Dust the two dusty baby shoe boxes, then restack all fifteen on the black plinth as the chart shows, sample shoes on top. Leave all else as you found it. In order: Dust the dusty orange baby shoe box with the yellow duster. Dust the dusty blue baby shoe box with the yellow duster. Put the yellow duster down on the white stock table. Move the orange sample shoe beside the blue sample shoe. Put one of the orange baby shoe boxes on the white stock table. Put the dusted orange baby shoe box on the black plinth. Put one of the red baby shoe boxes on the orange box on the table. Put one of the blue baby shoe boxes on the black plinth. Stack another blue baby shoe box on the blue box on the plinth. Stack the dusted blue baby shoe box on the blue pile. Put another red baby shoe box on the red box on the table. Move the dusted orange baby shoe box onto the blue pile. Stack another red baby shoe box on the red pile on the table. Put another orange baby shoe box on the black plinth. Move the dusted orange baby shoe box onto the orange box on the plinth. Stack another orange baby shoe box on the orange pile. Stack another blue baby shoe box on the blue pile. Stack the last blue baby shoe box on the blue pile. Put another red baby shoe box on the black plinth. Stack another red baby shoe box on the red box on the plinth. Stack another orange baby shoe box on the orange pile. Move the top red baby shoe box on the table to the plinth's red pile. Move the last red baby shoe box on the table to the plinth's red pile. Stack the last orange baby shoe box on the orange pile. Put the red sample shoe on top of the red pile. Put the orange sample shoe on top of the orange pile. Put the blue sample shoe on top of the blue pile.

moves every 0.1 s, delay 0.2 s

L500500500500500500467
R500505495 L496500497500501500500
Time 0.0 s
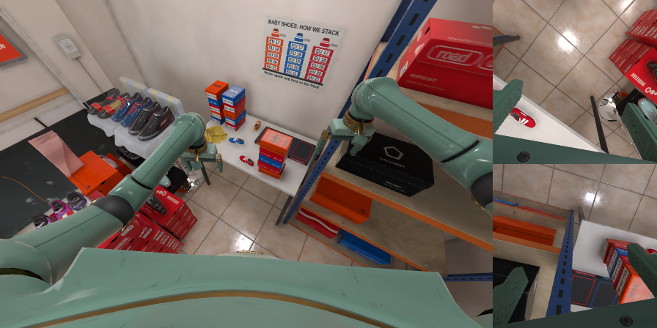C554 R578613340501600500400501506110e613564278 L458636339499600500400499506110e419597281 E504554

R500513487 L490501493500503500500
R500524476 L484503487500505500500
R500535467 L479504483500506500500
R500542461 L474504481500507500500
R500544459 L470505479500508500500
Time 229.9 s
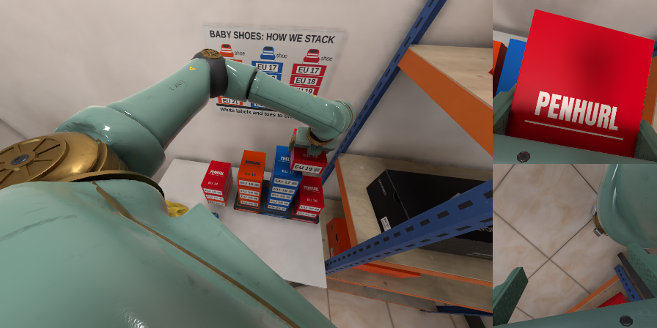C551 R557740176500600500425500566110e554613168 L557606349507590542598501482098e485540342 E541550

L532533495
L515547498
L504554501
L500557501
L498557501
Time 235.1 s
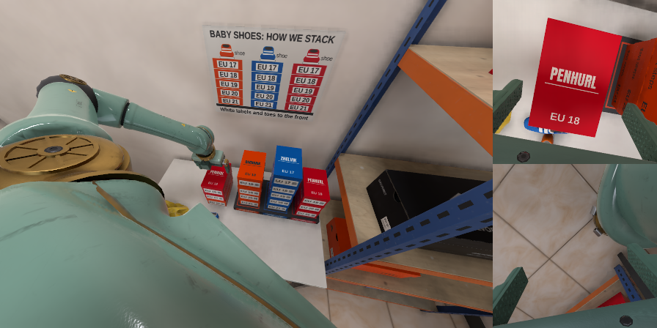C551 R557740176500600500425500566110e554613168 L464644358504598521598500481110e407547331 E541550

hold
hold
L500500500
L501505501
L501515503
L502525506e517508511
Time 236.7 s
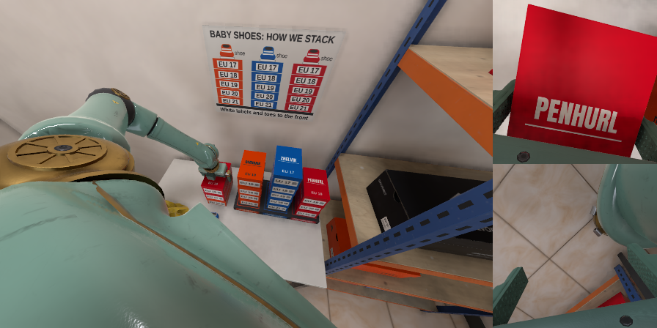C551 R557740176500600500425500566110e554613168 L465665362504598522598500481110e418556337 E541550

L500500500500500500491
hold
hold
L500499500500500500493
hold
hold
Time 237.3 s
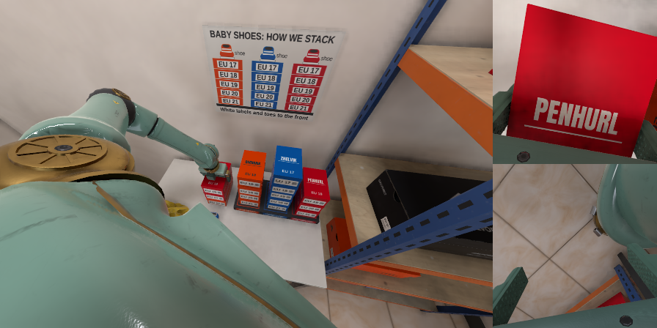C551 R557740176500600500425500566110e554613168 L465665362504598522598500481098e419556337 E541550

L500497500
L500492500
L500487500
L500483500
L500483500
L500484499
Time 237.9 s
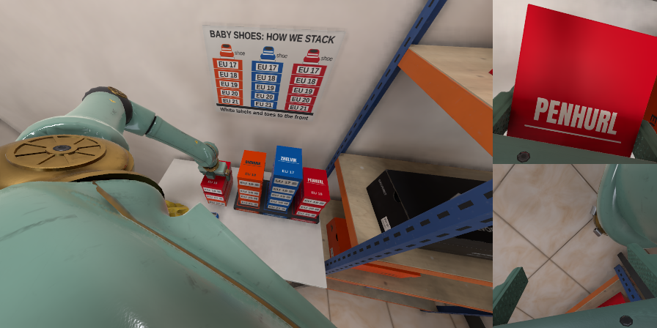C551 R557740176500600500425500566110e554613168 L464661362504598522598500481098e416553336 E541550

L501489499
hold
L500499500
hold
hold
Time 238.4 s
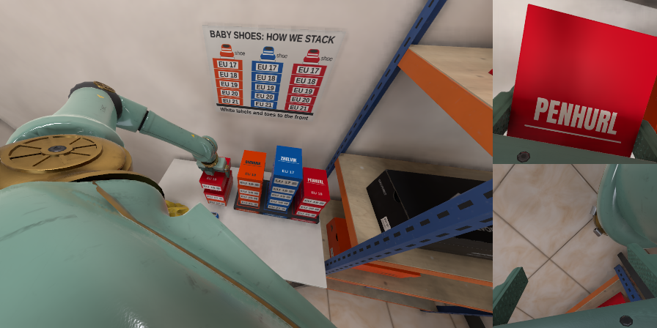C551 R557740176500600500425500566110e554613168 L465656362504598521598500481098e414551335 E541550

L501487499
L502474499
L505460500
L508450500
L510445499
L513446498
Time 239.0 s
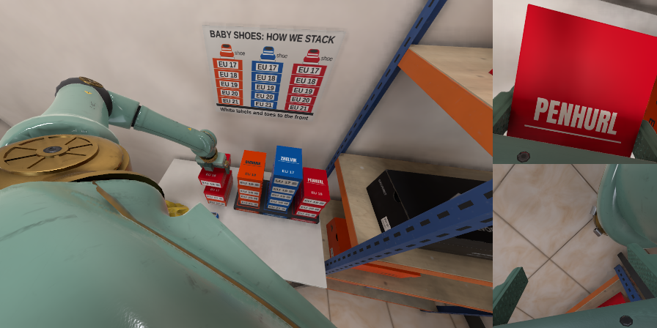C551 R557740176500600500425500566110e554613168 L466644362504598522598500481098e408546332 E541550

L521451496
L532457495
L542466494
L549474493e537495525
L552477492
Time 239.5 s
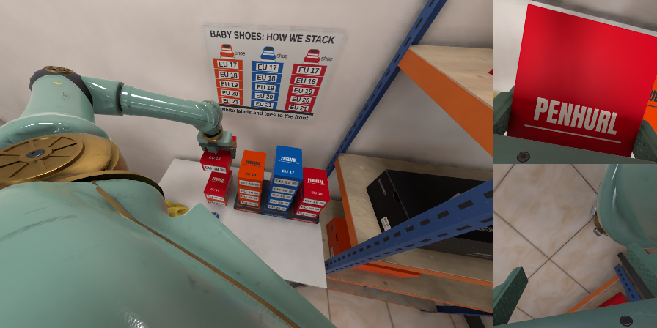C551 R558740176500600500425500566110e554613169 L478618360504598522598500481098e410542334 E541550

L552478492
L552482491
L553486491
L555492491
L556497491
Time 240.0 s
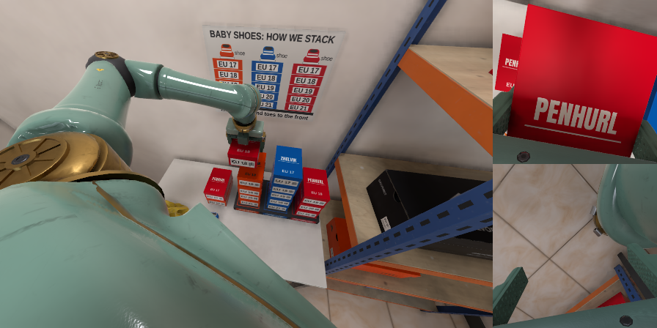C551 R557740176500600500425500566110e554613168 L505607356504598521598500481098e435539345 E541550

L555499492e556496505
L555499491
L555499491
L555499491
L555499492
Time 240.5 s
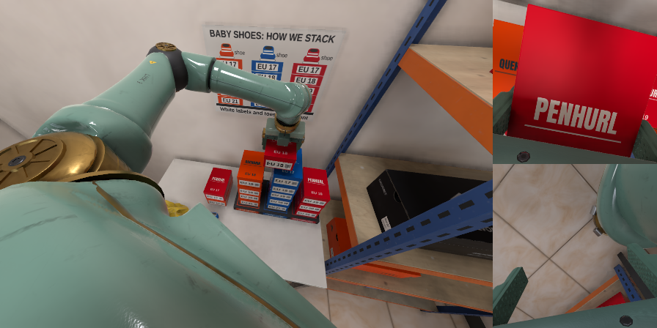C551 R557739176500600500425500566110e554613167 L535606351504598521598500481098e465538347 E541550

L555500492
L554504492
L550512492501500499500
L536528494
L522544497
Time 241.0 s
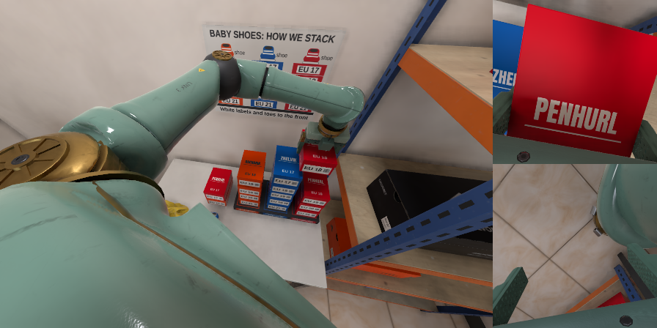C551 R557740176500600500425500566110e553613167 L563607347503598521598501481098e493541338 E541550

L508553500
L501554501e508530488
L499548501
L499538501
L498527501
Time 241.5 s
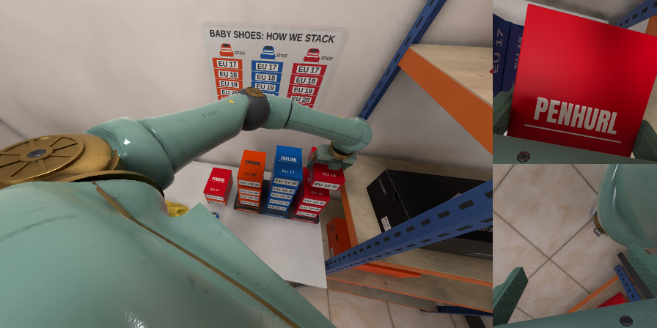C551 R557740176500600500425500566110e554613168 L572631345504598521598500481098e502557329 E541550

L498517501
L498510502
L499507501500500500512
hold
hold
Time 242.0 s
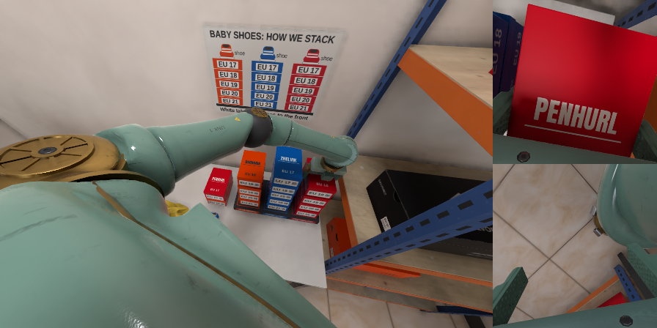C551 R557740176500600500425500566110e554613168 L572643346504598521598500481110e503563326 E541550

hold
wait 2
L499492500
L499482500
L500468500
L499458500
